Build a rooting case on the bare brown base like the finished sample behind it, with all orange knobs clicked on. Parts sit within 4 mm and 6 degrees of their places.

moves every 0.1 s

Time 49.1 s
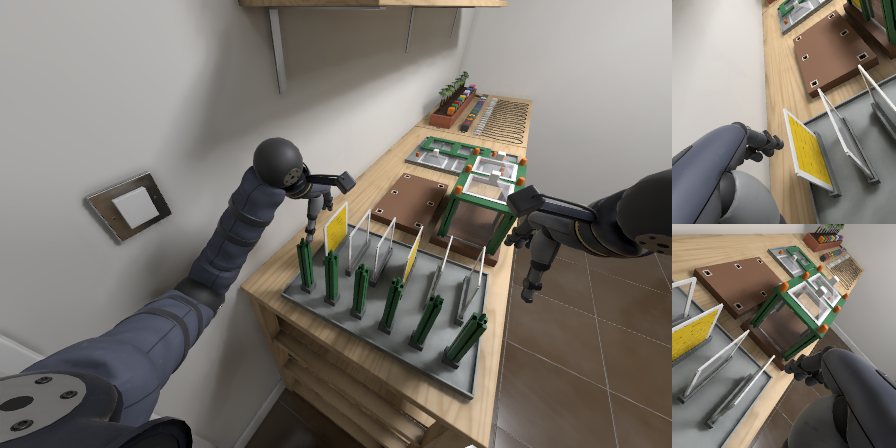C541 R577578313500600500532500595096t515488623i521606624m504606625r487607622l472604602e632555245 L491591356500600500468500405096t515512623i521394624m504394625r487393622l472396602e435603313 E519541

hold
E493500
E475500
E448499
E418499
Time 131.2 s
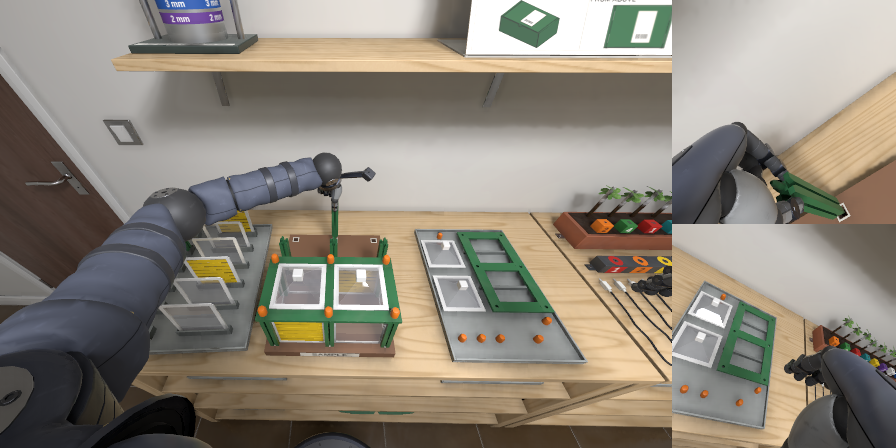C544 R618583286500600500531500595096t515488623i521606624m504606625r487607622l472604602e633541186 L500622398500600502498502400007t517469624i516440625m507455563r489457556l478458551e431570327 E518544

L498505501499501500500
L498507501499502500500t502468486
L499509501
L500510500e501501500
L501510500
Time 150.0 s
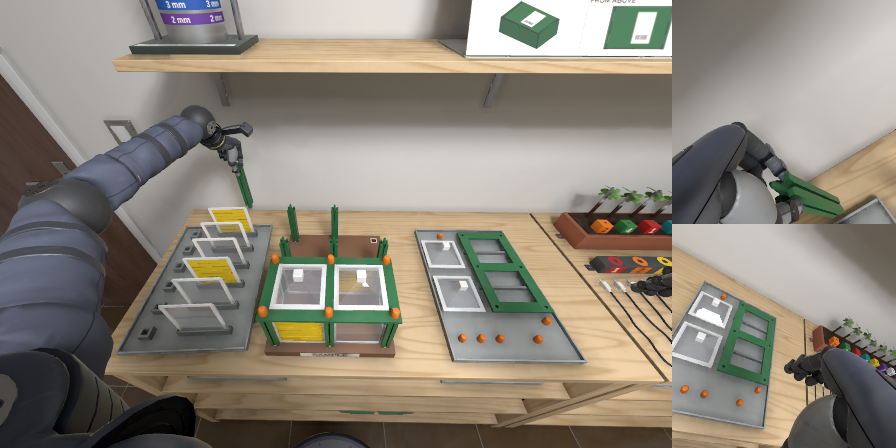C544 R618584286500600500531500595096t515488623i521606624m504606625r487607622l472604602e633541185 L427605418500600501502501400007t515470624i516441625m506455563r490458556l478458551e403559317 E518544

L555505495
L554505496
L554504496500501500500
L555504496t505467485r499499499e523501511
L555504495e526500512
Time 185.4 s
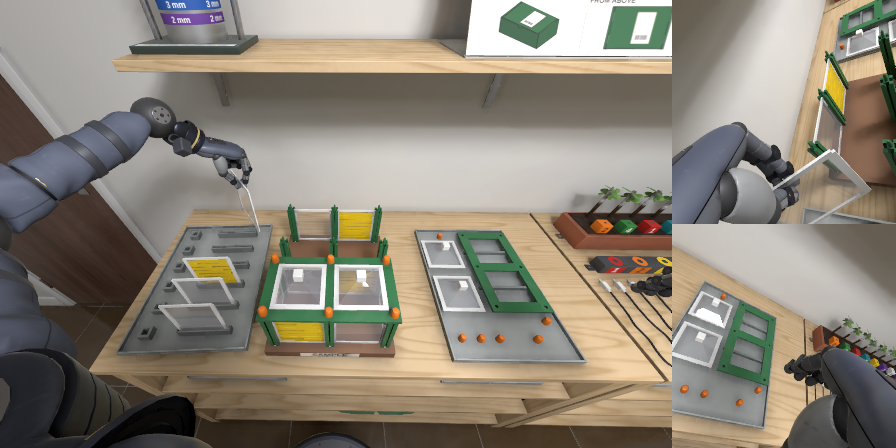C544 R618584286500600500531500595096t515488623i521606624m504606625r487607622l472604602e633541186 L439592384504600502417505444000t516458623i523447625m506447624r490458556l478459551e384554300 E518544

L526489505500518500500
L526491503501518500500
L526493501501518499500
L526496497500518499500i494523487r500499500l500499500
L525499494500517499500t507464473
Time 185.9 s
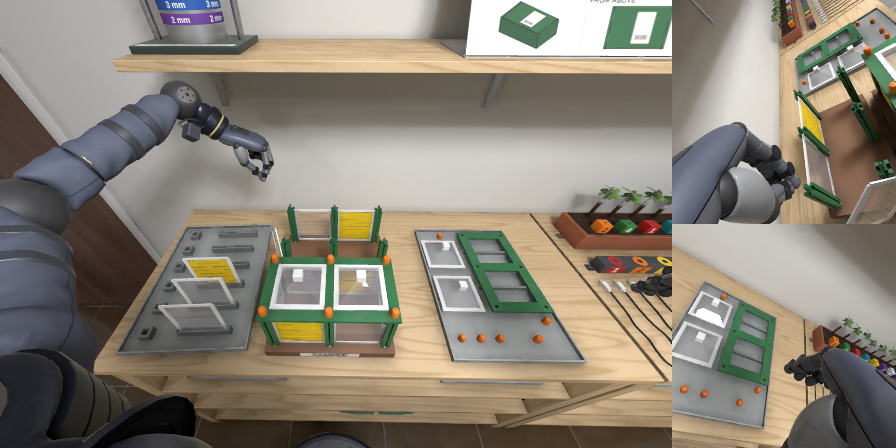C544 R618584286500600500531500595096t515488623i521606624m504606625r487607622l472604602e633541186 L452587385506600502404506472000t515451621i523449625m506451623r490458556l478459551e395554311 E518544

L524501493500516499500
L522502493500515499500i494522488
L518501494500512500500e511498508
L512501495500508500500t506466476i494520489m499516489r500499499l500500499
L506500497500504500500t504473482i496517492m498512493r500499498l500499498
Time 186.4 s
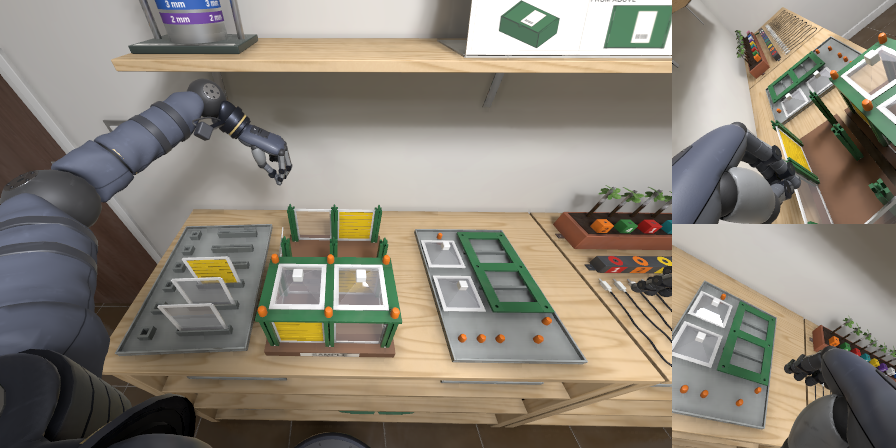C544 R618584286500600500531500595096t515488623i521606624m504606625r487607622l472604602e633541185 L464588381507600500400507500000t515451621i523449625m506451623r490457556l478458551e401554316 E518544

Lt503480487i497513494m499509495
Lt501487492i499509497m498505498r500499498l500499498
Lt499495496i500506498m498501500r500499498
L500500500t499507502i500498501m502495503r500499498l500499498
L501501500t498512504i501496502m501493504r500499499l500499500
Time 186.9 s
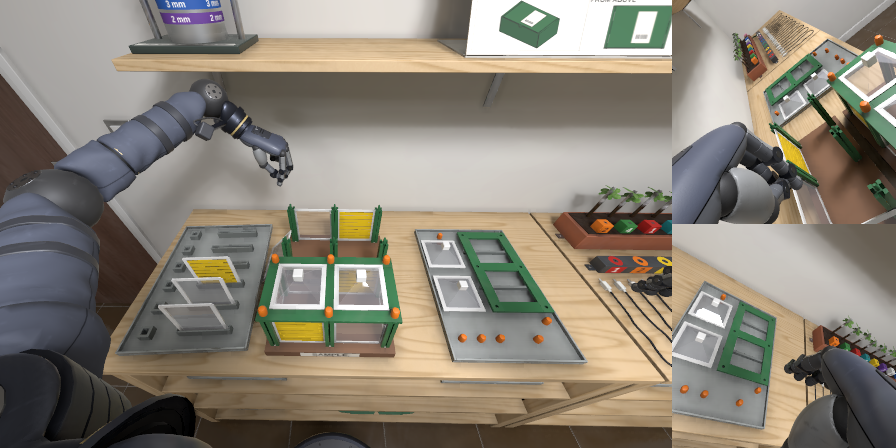C544 R618583286500600500531500595096t515488623i521606624m504606625r487607622l472604602e633541186 L464588381507600500400507501000t515447618i525450625m504452623r490456553l477457548e402554316 E518544

L502506499500501503500t498516504i502493502m501490503r500501501l501501502
L504513499500501506500t497524504i502487502m500483503r500502505l502503507
L506522498500501510500t497527504i501483501m499479503r500503512l502504510
L508530497501501514500i500484501m501486501l501502506
L509535496501501516500t500509501i499492499m501493500
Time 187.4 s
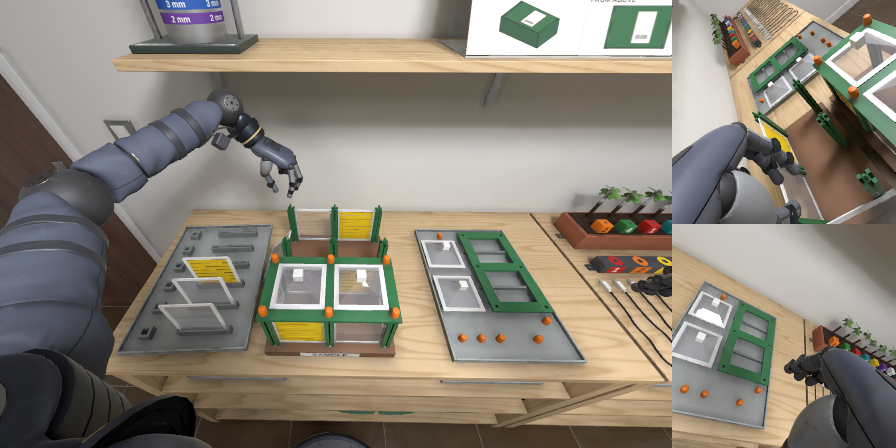C544 R618583286500600500531500595096t515488623i521606624m504606625r487607622l472604602e633541186 L466597380492600500400492503028t513474623i527432627m504432626r490460563l479460557e405555318 E518544

L510536496501501517500t501503501i498498499l500500502
L510537496501501517500t501500501r500500501
L511538496501501517500e520504510
L510539496501501517500i499500499l500500501e522502511
L509538496501501517500t501499500m501501499
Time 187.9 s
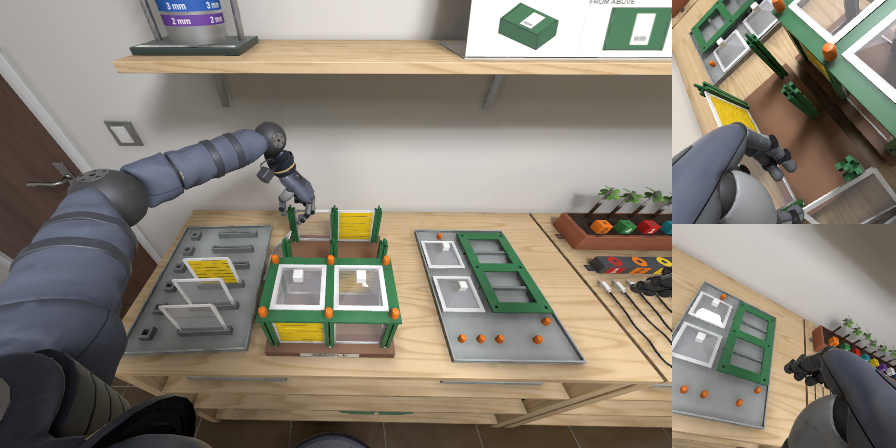C544 R618584286500600500531500595096t515488623i521606624m504606625r487607622l472604602e633541186 L471618378461592502408461504032t514477624i525430626m505430626r490460566l479460559e415558324 E518544

L506536497501501515500t501499501i499501499l500501501
L503533498501501512500
L497530498501500508500
L493525499500500505500
L491518500
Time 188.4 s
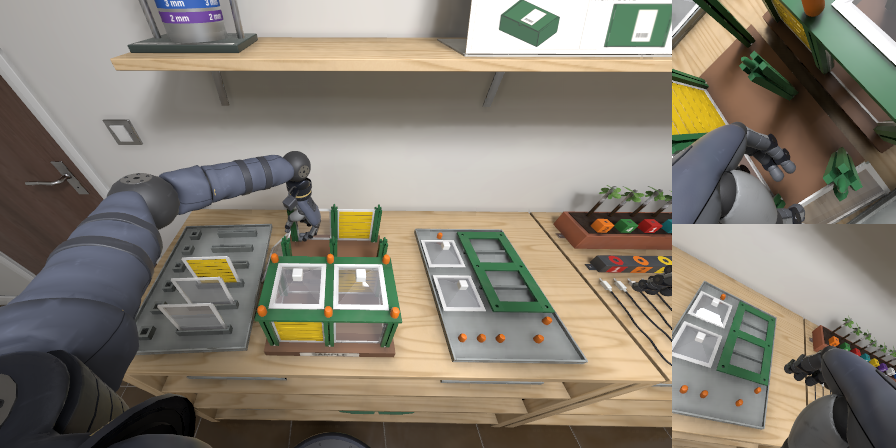C544 R618583286500600500531500595096t515488623i521606624m504606625r487607622l472604602e633542186 L470634377443582503418443505030t514476625i524431625m506431625r490460566l478461560e423563326 E518544

L493511500
L496505500
hold
hold
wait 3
Ri501500500r500492501l500499501
